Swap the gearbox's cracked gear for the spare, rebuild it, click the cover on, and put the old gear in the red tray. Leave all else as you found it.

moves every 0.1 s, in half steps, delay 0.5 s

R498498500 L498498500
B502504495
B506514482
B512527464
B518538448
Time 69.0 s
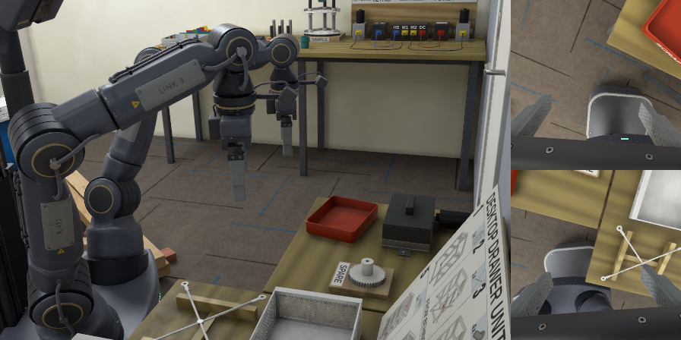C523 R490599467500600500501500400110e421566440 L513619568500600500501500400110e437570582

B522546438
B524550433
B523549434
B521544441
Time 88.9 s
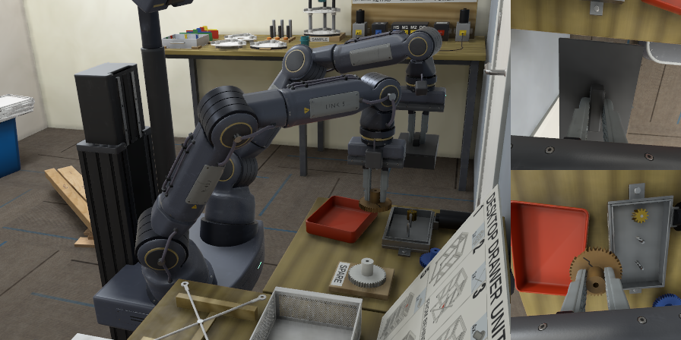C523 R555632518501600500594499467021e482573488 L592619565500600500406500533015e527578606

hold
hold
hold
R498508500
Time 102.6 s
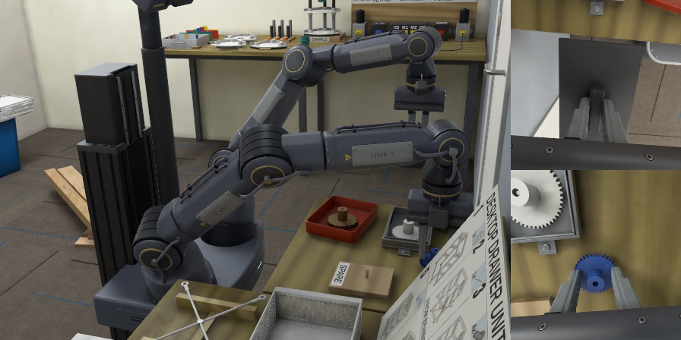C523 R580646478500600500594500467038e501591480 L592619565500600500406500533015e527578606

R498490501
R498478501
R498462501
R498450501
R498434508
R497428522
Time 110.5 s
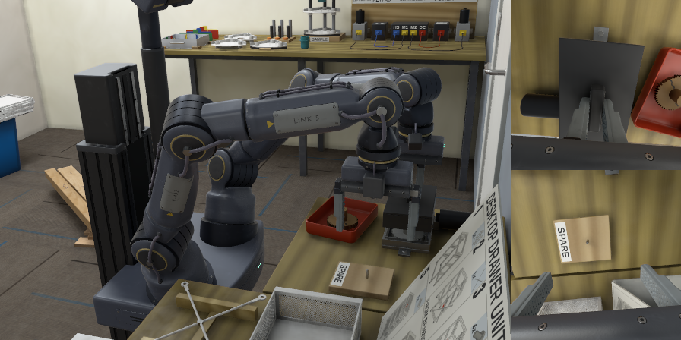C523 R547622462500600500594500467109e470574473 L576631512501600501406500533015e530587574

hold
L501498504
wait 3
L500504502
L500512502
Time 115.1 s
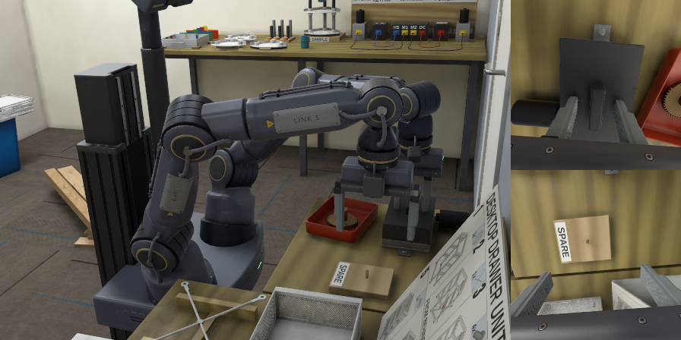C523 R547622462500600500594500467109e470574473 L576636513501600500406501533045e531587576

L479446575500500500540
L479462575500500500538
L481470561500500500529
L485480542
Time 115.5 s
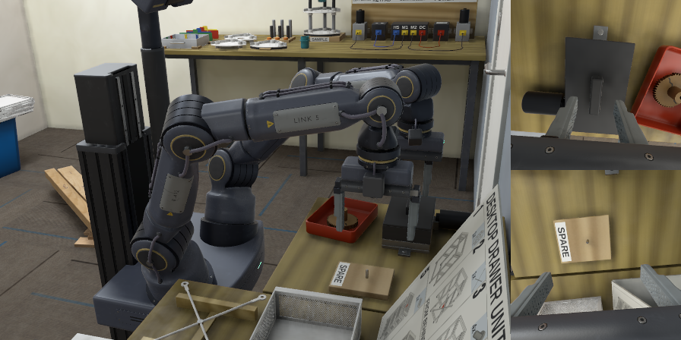C523 R547622462500600500594500467109e470574473 L576626514501600500406500533045e529586575

L491486529
L496494516
hold
L498498501
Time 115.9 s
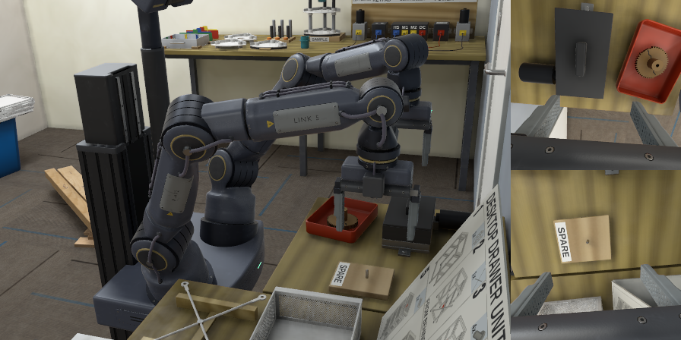C523 R547622462500600500594500467109e470574473 L572615527501600500406501533095e525578586

hold
hold
hold
hold
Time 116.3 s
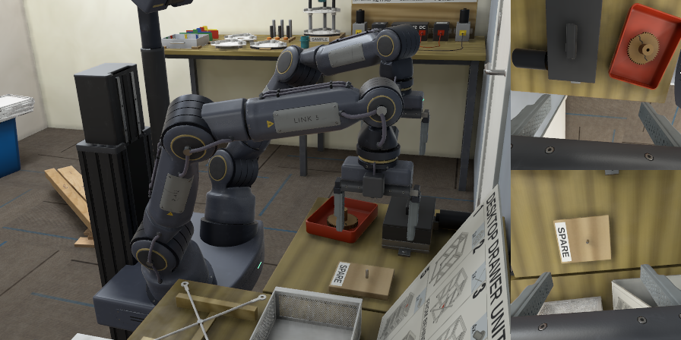C523 R547622462500600500594500467109e470574473 L570612534501600500406501533110e523576592

hold
hold
hold
hold
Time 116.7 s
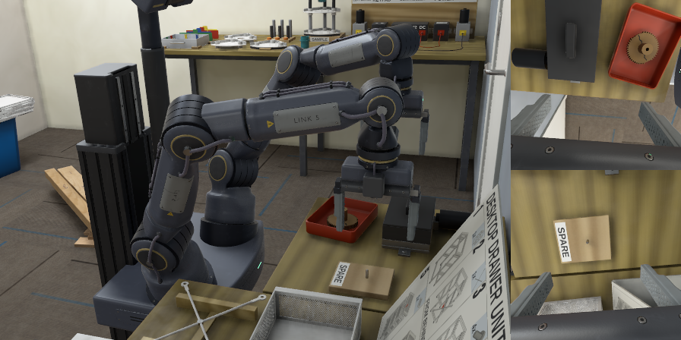C523 R547622462500600500594500467109e470574473 L570612534501600500406501533110e523576592

hold
hold
hold
hold
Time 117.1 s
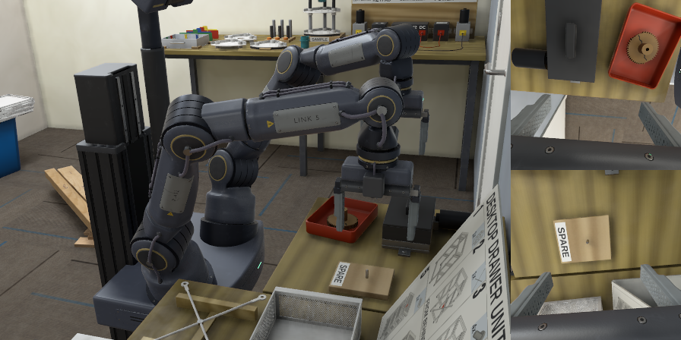C523 R547622462500600500594500467109e470574473 L570612534501600500406501533110e523576592

done
